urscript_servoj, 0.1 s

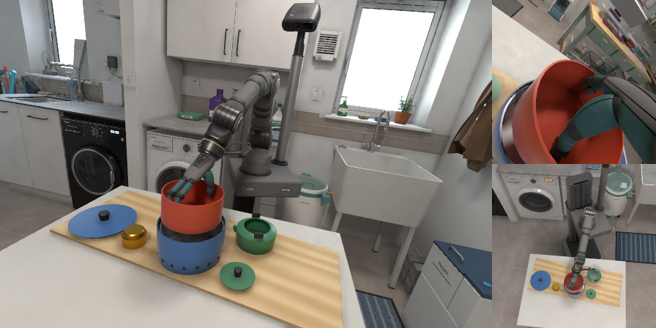R joints 15 27 -15 88 -9 32 26, 536 -267 141, 0 1 -100, 68 -73 -1, 81, tips 10 -13 100, 19 108 92, 3 106 95. Torso joints 544. Camera 1037 -278 422, -92 22 -33, 19 97 12
servoj([0.2647, 0.4689, -0.2663, 1.5292, -0.1567, 0.5616, 0.4623])
rq_move(0)
set_thumb([0.010, -0.013, 0.100])
set_index([0.019, 0.108, 0.092])
set_middle([0.003, 0.106, 0.095])
set_torso([0.544])

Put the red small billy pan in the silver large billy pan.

set_thumb([0.010, -0.046, 0.071])
set_index([0.018, 0.113, 0.089])
set_middle([0.002, 0.133, 0.071])
